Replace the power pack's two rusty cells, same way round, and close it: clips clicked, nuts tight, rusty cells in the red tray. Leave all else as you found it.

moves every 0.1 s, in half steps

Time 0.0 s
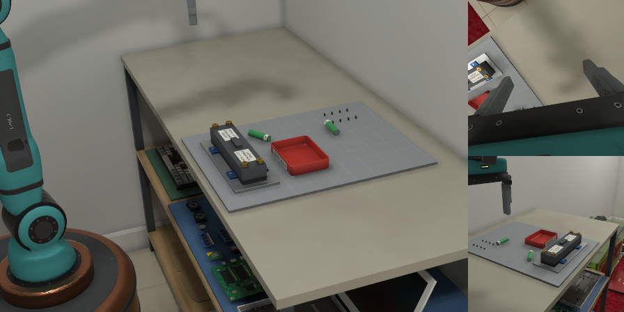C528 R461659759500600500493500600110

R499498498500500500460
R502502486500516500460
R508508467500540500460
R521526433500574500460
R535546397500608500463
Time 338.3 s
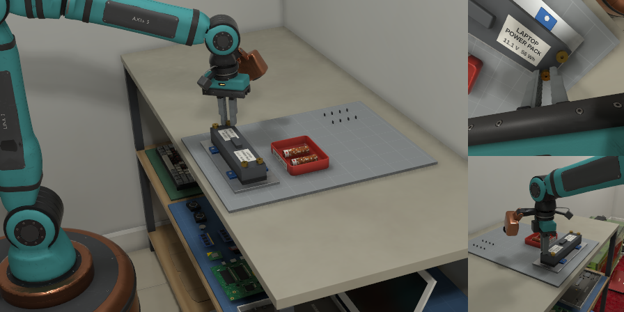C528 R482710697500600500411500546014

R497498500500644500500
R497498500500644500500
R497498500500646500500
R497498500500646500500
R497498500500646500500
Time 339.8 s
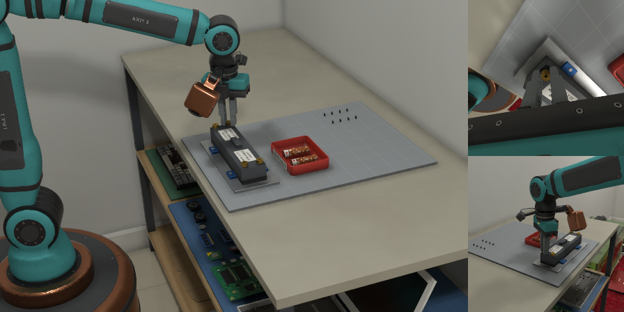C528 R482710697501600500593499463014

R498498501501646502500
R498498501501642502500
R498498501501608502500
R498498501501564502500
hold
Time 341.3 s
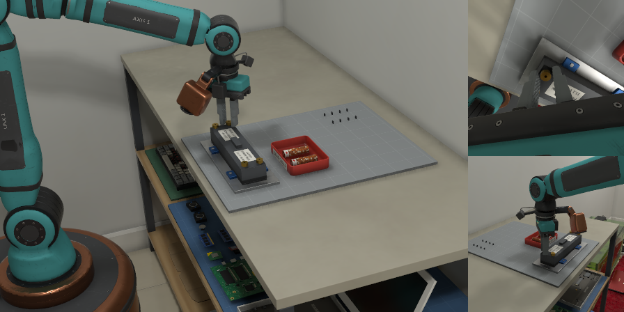C528 R482710697500600500593500463022

R498498501500352500500
R497496500502352499500
R497496500502352499500
R497496500502352499500
R498498501499352498500
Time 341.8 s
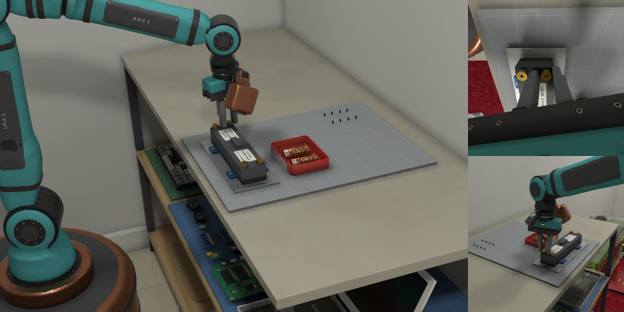C528 R482710697500600500580500560022

R500498500499352498500
R497498500499354498500
R499498498502354499500
R497498500502354499500
R499498498502352499500
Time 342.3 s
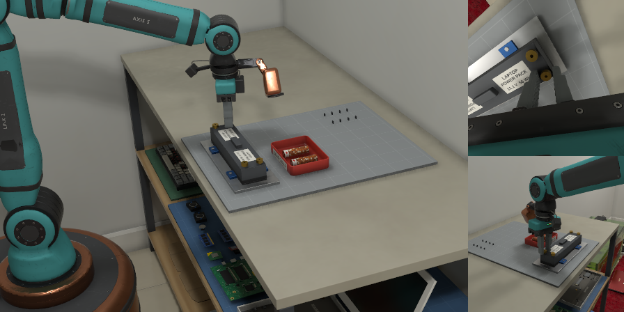C528 R482710697500600500490500599022

R497498500500352500500
R497498500500352500500
R498498501500352500500
R500498500500352500500
R500498500500352500500
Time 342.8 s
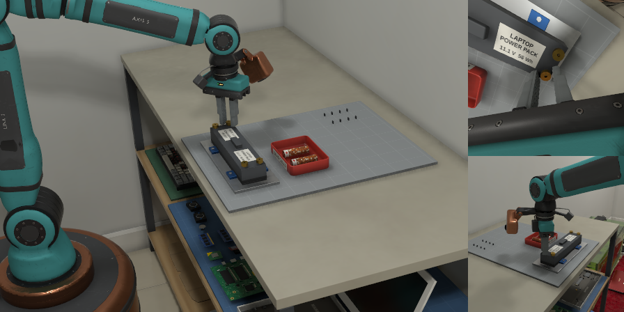C528 R482710697500600500409501542022

R499498498500354500500
R497498500501354502500
R497498500501368502478
R498498501501444502500
R498498501500532500500
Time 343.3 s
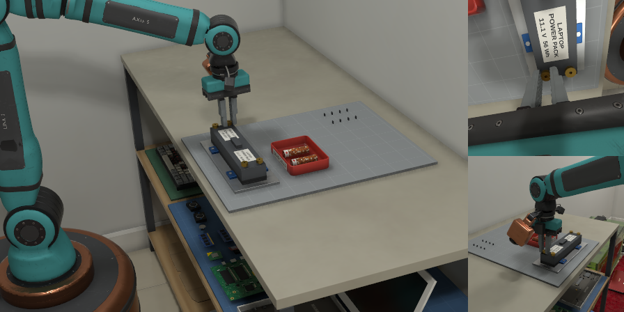C528 R482710697500600500406500465014

R498498501500604500500
R498498501500636500500
R498498501500646500500
R498498501500648500500
R498498501500648500500
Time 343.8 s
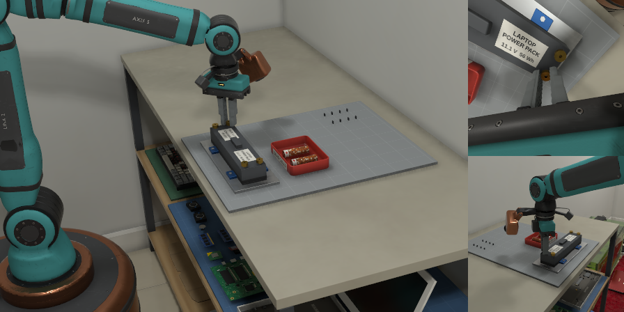C528 R482710697500600500411500545014

R500498500500648500500
R500498500500648500500
R500498500500648500500
R500498500499650498500
R500498500499650498500
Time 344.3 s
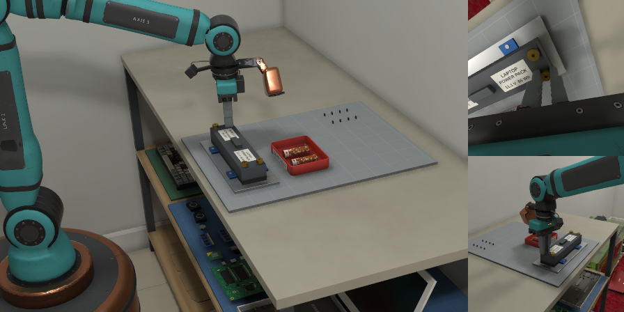C528 R482710697500600501503499600014

R500498500499648498500
R500498500500648500500
R499498498498648501500
R499498498498648501500
R499498498498648501500
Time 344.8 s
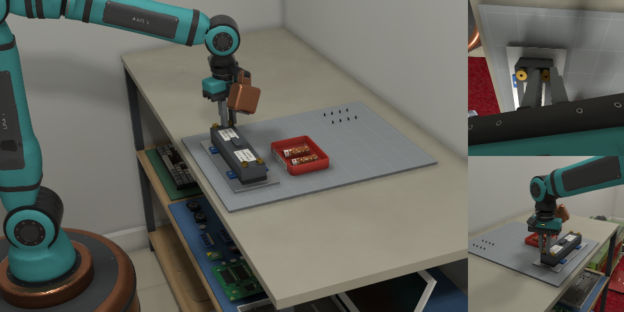C528 R482710697500600501587499548014

R499498498498648501500
R499498498498638501500
R499498498500600500500
hold
R497498500500522500500
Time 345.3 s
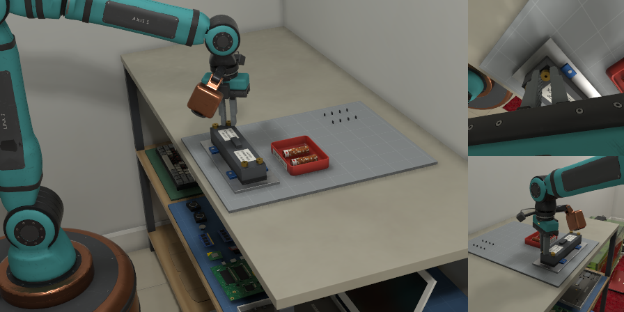C528 R482710697500600500598500479014

hold
hold
R498498501500502500510
R498498501500502500509
R500496500
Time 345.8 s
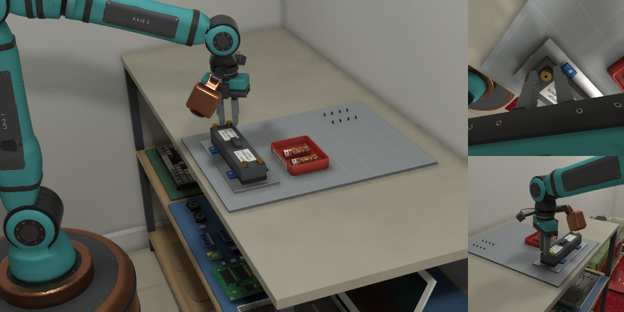C528 R482710697500600500597500477023

R499490498
R499480498
R497460500
R497434500500500500540
R497408500500500500540
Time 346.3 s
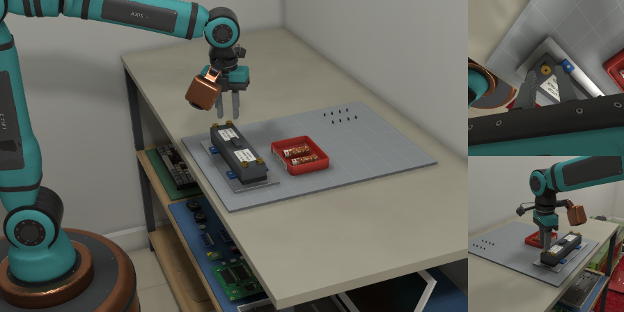C528 R482705697500600500597500476029

R498386501500500500540
R498384501500500500519
R498394501
R499424498
R499456498
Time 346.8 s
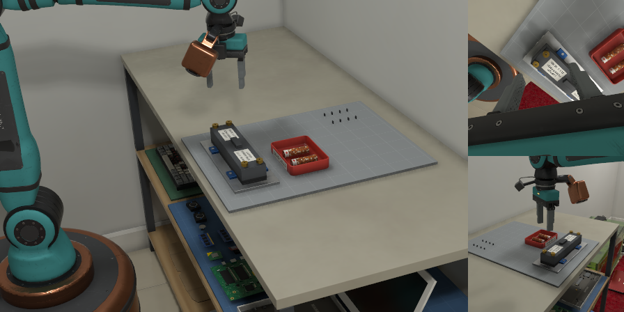C528 R482684697500600500597500476070

hold
hold
hold
hold
hold
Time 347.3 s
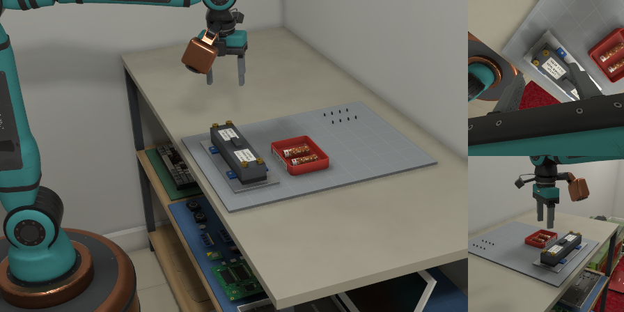C528 R482683696500600500597500476070

hold
hold
hold
hold
hold
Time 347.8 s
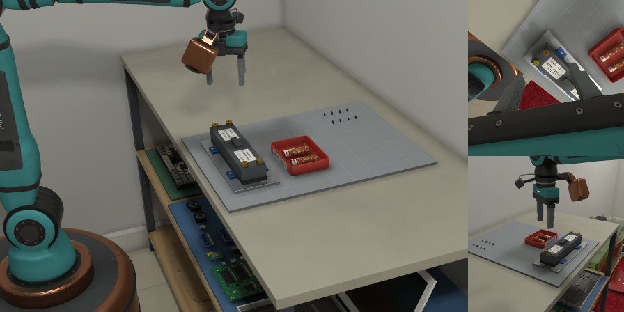C528 R482683696500600500597500476070

done
